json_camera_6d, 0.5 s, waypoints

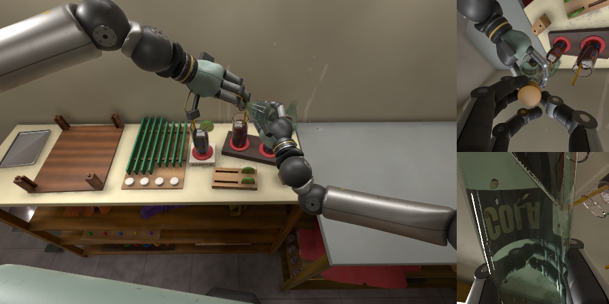R 108 -138 665, -24 -80 54, -64 55 53, 0, tips 0 -7 141, 23 -1 142, 0 5 145, -23 -1 141. L 23 -136 558, 71 22 67, -65 -14 74, 24, tips 0 17 144, 23 -15 146, 0 -25 146, -23 8 139. Base. Head 8 52. Camera 723, 0 -61 -79
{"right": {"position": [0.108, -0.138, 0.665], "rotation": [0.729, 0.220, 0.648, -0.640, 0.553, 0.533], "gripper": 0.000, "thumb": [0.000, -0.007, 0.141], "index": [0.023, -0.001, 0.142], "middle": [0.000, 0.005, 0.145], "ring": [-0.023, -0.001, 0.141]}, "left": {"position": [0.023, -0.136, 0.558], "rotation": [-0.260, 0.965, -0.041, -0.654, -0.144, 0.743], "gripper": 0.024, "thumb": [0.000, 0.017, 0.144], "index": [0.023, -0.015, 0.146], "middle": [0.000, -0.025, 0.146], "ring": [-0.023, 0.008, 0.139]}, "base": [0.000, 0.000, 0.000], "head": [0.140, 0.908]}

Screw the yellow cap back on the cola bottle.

{"right": {"position": [0.108, -0.139, 0.665], "rotation": [0.726, 0.225, 0.649, -0.643, 0.556, 0.527], "gripper": 0.000, "thumb": [0.000, 0.016, 0.127], "index": [0.023, -0.009, 0.139], "middle": [0.000, -0.009, 0.138], "ring": [-0.023, -0.008, 0.138]}, "left": {"position": [0.028, -0.137, 0.554], "rotation": [-0.691, 0.407, 0.597, -0.142, -0.887, 0.439], "gripper": 0.009, "thumb": [0.000, -0.008, 0.132], "index": [0.023, 0.004, 0.138], "middle": [0.000, -0.002, 0.138], "ring": [-0.023, 0.008, 0.139]}, "base": [0.001, 0.000, 0.000], "head": [0.143, 0.907]}
